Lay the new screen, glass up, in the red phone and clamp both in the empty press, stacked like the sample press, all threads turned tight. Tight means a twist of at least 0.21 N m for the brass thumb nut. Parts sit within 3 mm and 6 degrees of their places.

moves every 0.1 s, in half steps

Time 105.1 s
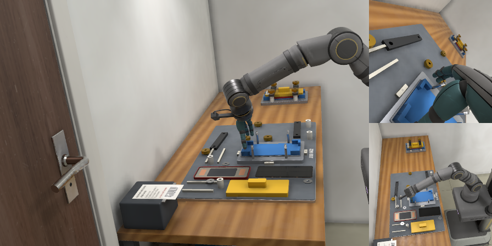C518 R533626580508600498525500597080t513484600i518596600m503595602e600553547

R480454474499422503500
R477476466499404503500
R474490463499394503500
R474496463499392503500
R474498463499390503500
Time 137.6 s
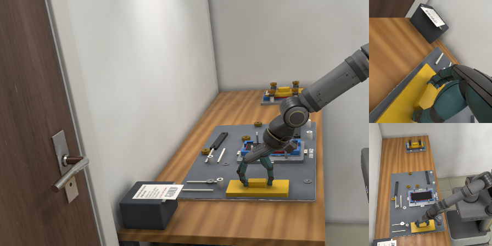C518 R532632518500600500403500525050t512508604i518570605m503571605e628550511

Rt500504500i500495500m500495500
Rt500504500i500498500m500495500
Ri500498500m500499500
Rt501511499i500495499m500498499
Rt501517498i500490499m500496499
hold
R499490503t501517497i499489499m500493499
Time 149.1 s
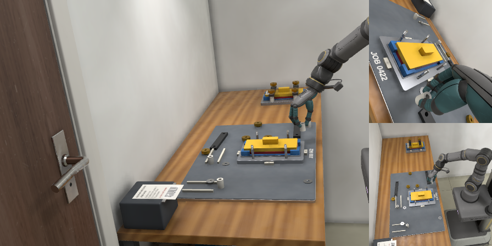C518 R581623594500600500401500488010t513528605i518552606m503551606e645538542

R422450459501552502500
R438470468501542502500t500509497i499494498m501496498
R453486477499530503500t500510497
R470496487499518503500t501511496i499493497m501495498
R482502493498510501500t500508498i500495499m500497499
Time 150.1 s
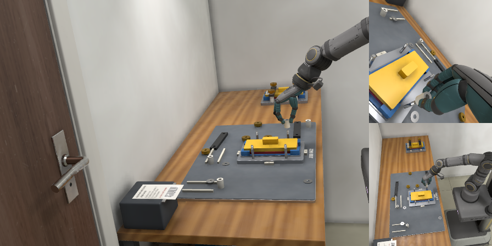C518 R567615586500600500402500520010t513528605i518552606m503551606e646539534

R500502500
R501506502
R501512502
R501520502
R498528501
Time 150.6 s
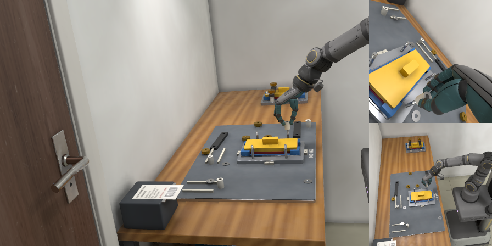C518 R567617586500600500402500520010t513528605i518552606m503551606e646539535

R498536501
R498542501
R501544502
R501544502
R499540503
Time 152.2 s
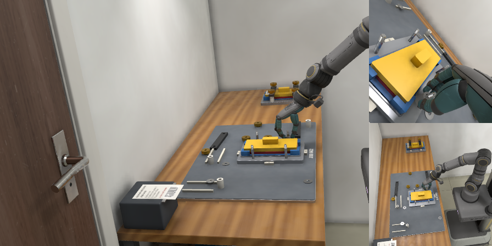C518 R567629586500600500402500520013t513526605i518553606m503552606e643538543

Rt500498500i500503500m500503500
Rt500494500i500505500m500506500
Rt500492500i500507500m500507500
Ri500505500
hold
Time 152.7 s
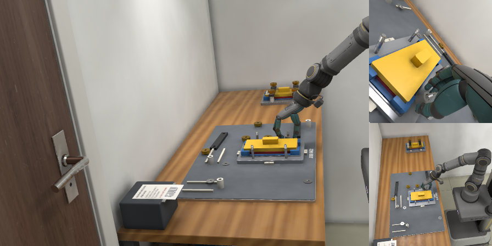C518 R567629586500600500402500520028t513519605i518560606m503560606e643538543

Rt500499499
hold
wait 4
R500496500
R500478500
R496458500
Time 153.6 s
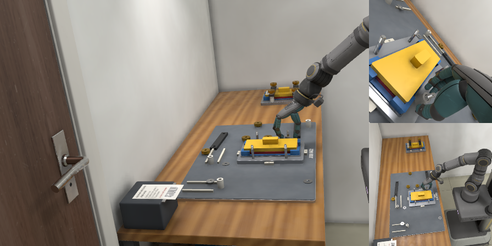C518 R567629586500600500402500520029t513518604i518560606m503560606e643538542

R474442496500494500500
R448438490500486500500
R409454480500476500500
R379474476500468500500
R359490469500464500500
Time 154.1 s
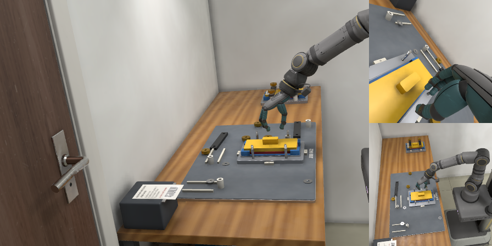C518 R554619583501600500400501508029t513518604i518560606m503560606e641538544

R350498468498462501500
R346502466499460503500
R344506466499460503500
R344508466499460503500
R349508467501460502500
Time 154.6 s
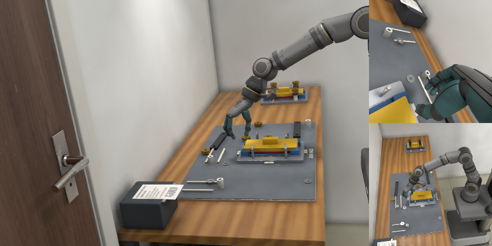C518 R525619577501600500402501482029t513518604i518560606m503560606e622543563

R361508470501464502500
R378506474501468502500
R406506479501476502500
R433504485501482502500
R459502491
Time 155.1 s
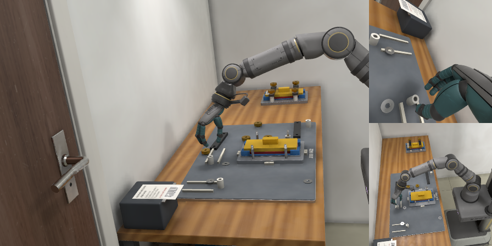C518 R504620572501600500407501464029t513518604i518560606m503560606e604557570

R479502496
R490500498
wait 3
R501500502
hold
hold
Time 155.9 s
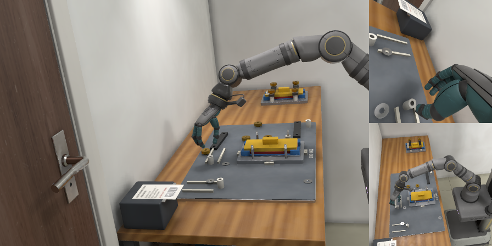C518 R502620572500600500407500463029t513518604i518560606m503560606e601559570

hold
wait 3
R502514499
R502530499498498501500
R502550499
R503558501
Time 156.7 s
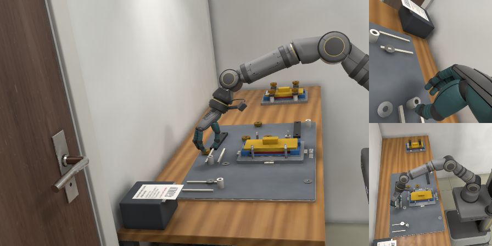C518 R503625571500600500407500462029t513518604i518560606m503560606e601560571

R501554502
R501542502
R500526500
R500512500
hold
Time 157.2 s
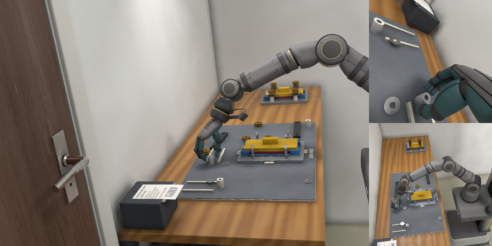C518 R503632571500600500408500462029t513518604i518560606m503560606e600562572

hold
hold
Rt500503500i500496499m500496499
Rt500505500i500494499m500494499
Ri500494500
Rt500504500m500495500
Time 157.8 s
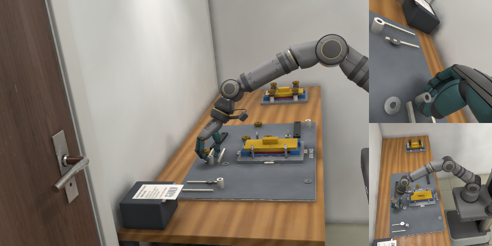C518 R503632571500600500407500462019t513523604i518555605m503555605e600562572

Rt500504500i500496500m500496500
Ri500495500m500496500
Rt500504500i500495500m500495500
Rt500504500i500495500m500495500
Rt499500500i500498500m501500500
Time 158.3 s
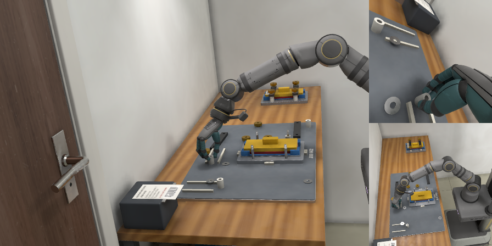C518 R503632571500600500407500462012t513525605i518550606m503550606e600562572

Rt500505499i499497499m501500499
Rt500509497i499495498m501498498
Rt501512496i499494497m500496498
R501498502t501509497i500495498m500497499
R503484501t501506498i500496498
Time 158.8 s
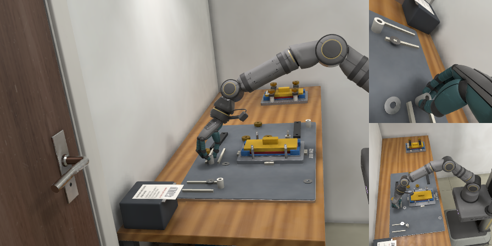C518 R503632571500600500407500462010t513527604i518549605m504550605e600562572

R508468499500502500500i500496499
R535452491500508500500
R567442484500516500500
R604436478500524500500
R626434475499530498500t501508498
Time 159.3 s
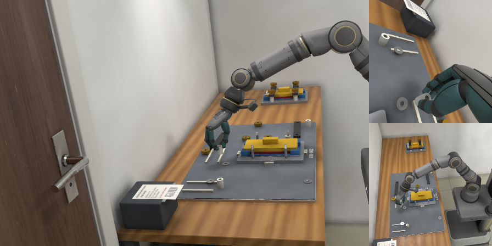C518 R513622569499600500405499470011t513526604i518549605m504550605e608553569

R632440472499532498500t501509498i499495498
R623450473499530498500t501510498i499494498m500496499
R599470477499524498500
R572486485499518498500t501510497
R544496490
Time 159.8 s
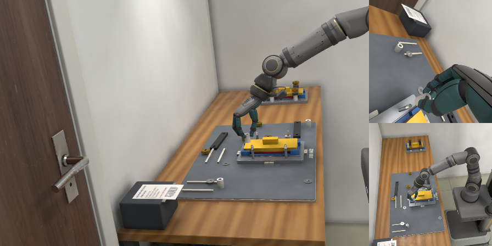C518 R533615565499600499401499487010t513527604i517549605m503550605e629540555

R524500496t500508497i500495498m500497498
Rt500506498i500496498
R504500500
Ri500496499m500498499
hold
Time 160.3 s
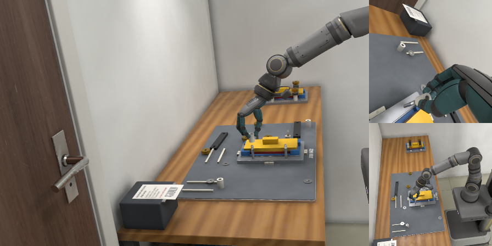C518 R535615564500600499401500488011t513526604i518549605m503550605e631539552

hold
R498504501502500499500
R497508499
R497514499
R497520499
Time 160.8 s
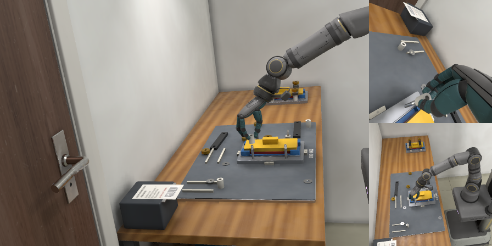C518 R535616564500600500401500488011t513527604i518549605m503550605e631539553

R498528501
R498534501
R498542501
R500544500
R500544500
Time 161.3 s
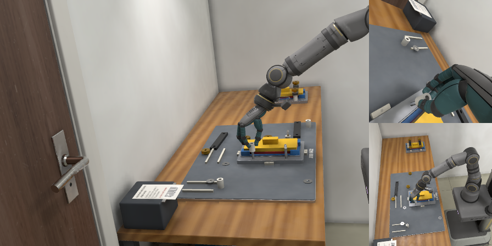C518 R535623564500600500401500488011t513527604i518549605m503550605e628540555

R501540502
R501532502
R501524502
R500514500
hold
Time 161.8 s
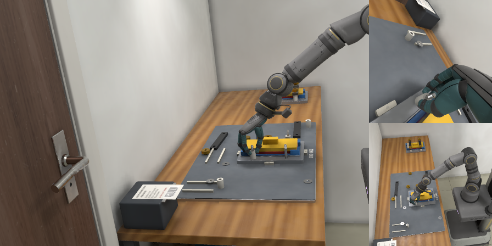C518 R535629564500600500401500488011t513527604i518549605m503550605e626541557

hold
hold
Rt500505499i500497499
Rt500502500i500499500m500499500
R499500503t500499500i500501500m500501500
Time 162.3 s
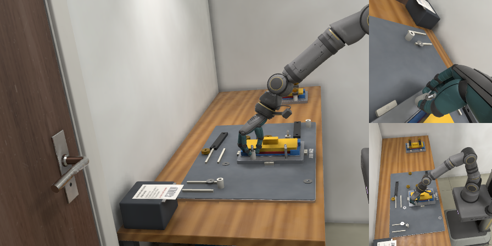C518 R535629564500600500401500488012t513526605i518550605m503550605e626541557

Rt500499500i500502500m500502500
Rt500498500i500502500m500502500
Rt500498500i500503500m500503500
Rt500495500i500507500m500506500
R500500500t500495500i500508500m500507500
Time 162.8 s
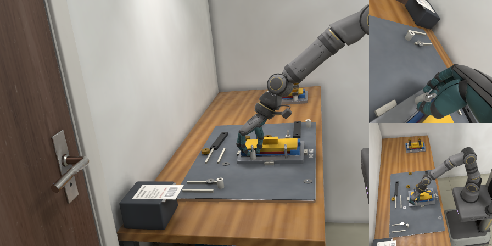C518 R535629564500600500401500488021t513522605i518555605m503556605e626541557

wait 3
Rt500499500
hold
hold
R500496500
R500478500
R497456497
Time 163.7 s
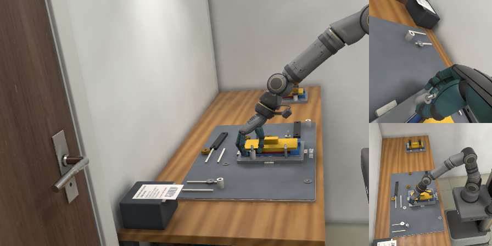C518 R535629564500600500401500488028t513519604i518560605m503560605e626541557

R482440479
R463438455
R437456425
R418478400
R405496384
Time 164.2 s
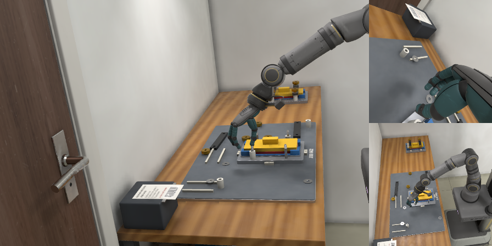C518 R529619557500600500401500488028t513519604i518560605m503560605e624541554

R402504377
R407506383
R419506397
R437506423
R455504445
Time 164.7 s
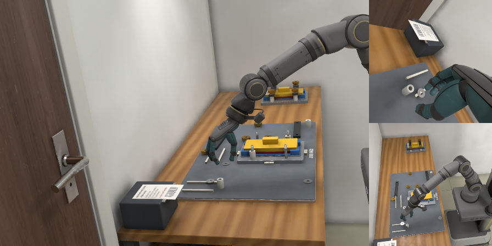C518 R512620535501600500401501488028t513519604i518560605m503560605e609547550

R473502468
R486500482
hold
hold
hold
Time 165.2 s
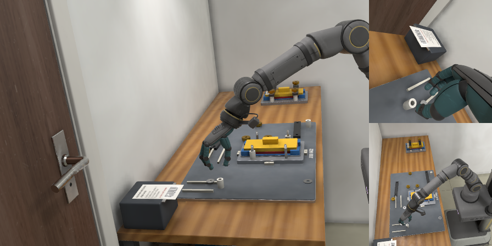C518 R507620529501600500401501488028t513519604i518560605m503560605e606549548

hold
R501514502501500502500
R501530502
R500550500
R500558500
R500554500
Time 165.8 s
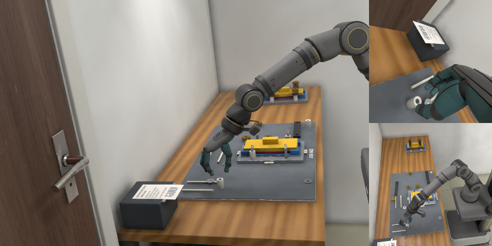C518 R507626529500600501401500488028t513519604i518560605m503560605e604550548

R501542502
R501528502
hold
hold
hold
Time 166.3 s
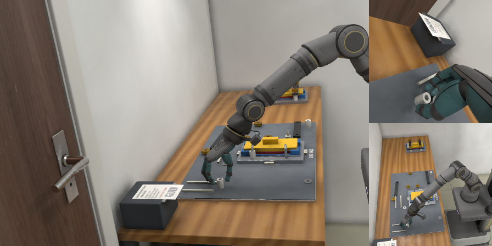C518 R507632529500600501401500488028t513519604i518560605m503560605e603552547

hold
Rt500503500i500497500m500498500
Rt500505500i500495500m500495500
Rt500505500i500495500
Rt500505500i500495500m500495500
Rt500504500i500495500m500495500
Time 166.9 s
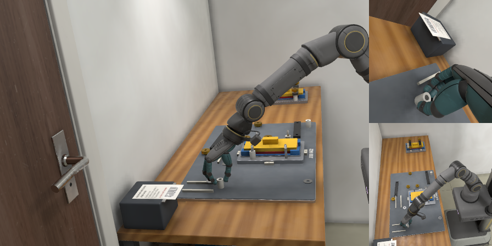C518 R507632529500600501401500488018t513524604i518555605m503555605e603552547

Rt500504500i500495500m500495500
Rt500504500i500494500m500495500
Rt499500500i500499500m500495500
Rm500497500
Rt500506498i499496498m501499499
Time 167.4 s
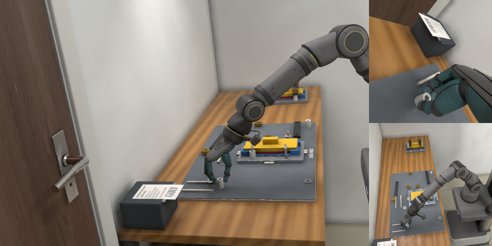C518 R507632529500600501401500488012t512525605i518551606m503549606e603552547

Rt501511497i499493498
hold
R501496502t501509498m500498499
R502482504t501508498m500497499
R507468510498502501500
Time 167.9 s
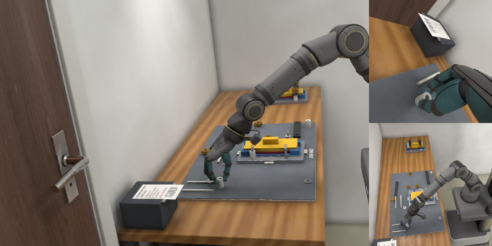C518 R507632529500600501401500488010t513527604i518550606m503550605e603552547

R519460535498510501500
R537458567500520500500
R557462602500532500500t501509498
R570464624500540500500i500493498
R578466636500544500500t501509497
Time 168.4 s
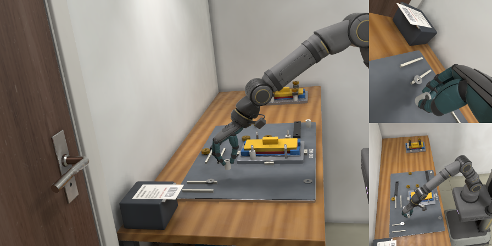C518 R514624541499600500400499501010t513527605i518550606m503550605e612546549

R580466642500544500500t501510497i499492497m500496498
R581468644499544498500t501511496
R582470646499546498500
R582472646499546498500
R581474644500546500500
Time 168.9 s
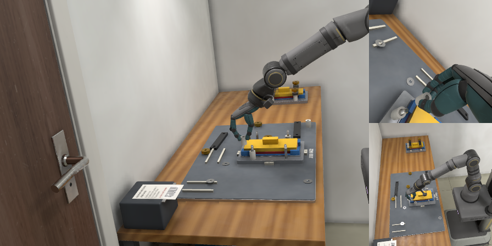C518 R531618572499600500406499534010t513527604i518550605m503550605e626540550

R574476634500542500500
R566480620500538500500
R552486591502528499500
R537494567501520497500
R522500541501512497500
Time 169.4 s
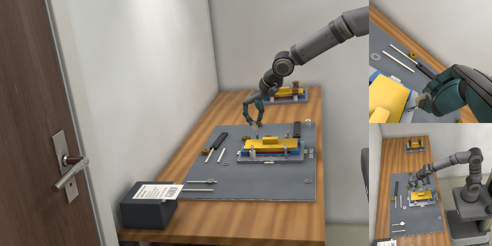C518 R541615590499600500415499552010t513527604i518550605m503550605e633539551

R512502523
R505502511500504500500
hold
hold
hold
R497502499
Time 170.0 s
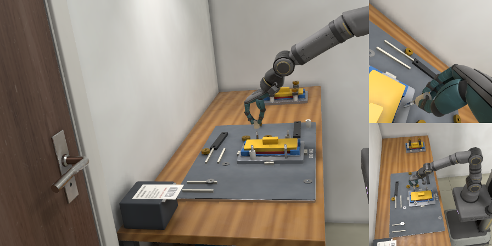C518 R543615593499600500417499555010t513527604i518550605m503550605e633539551

R497506497
R497514497
R497520499
R498528501
R498534501
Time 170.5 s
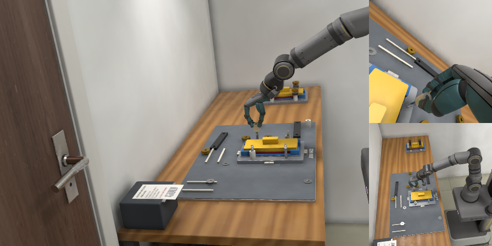C518 R543618593499600500417499555010t513527604i518550605m503550605e632539551

R500542500
R500546500
R501544502
R499540503
R500532500
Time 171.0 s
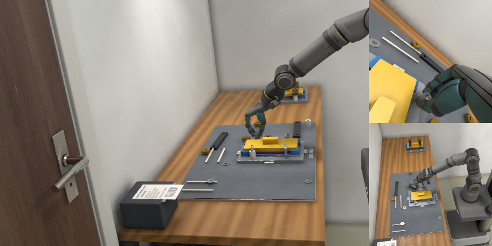C518 R543627593500600500417499555010t513527604i518550605m503550605e628540553

R500524500
R500514500
hold
hold
hold
hold
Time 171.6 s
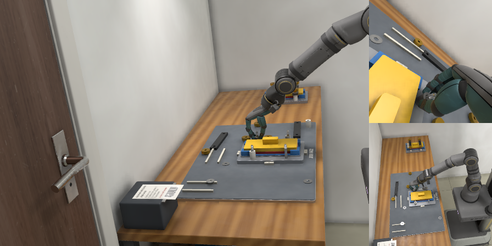C518 R543629593499600500417499555010t513527604i518550605m503550605e626540553

Rt501505499i500496499m500498500
Rt501500500i500499500m500499500
Rt500499500i500501500m500501500
Rt500499500i500502500m500502500
Rt500498500i500502500m500503500
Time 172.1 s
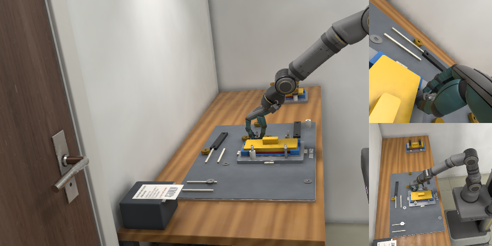C518 R543629593499600500417499555013t513525605i518552606m503551605e626540553

Rt500498500i500503500m500503500
Rt500493500i500509500m500509500
Rt500494500
Rt500496500i500506500
hold
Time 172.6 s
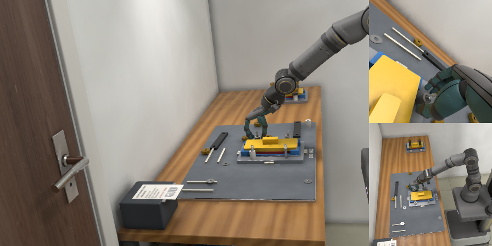C518 R543629593499600500417499555029t512519605i518560606m503560605e626540553

Rm501500500
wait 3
R498488501
R498468501
R510450509500494500500
R530438520499482498500
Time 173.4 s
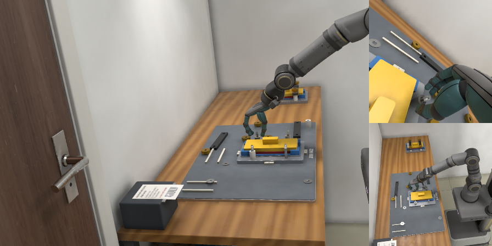C518 R543624593499600500416499554029t512519605i518561606m504560605e628540553

R554446534499468498500
R572464546499456498500
R584484553500448500500
R595496564500438500500
R604500571501432502500
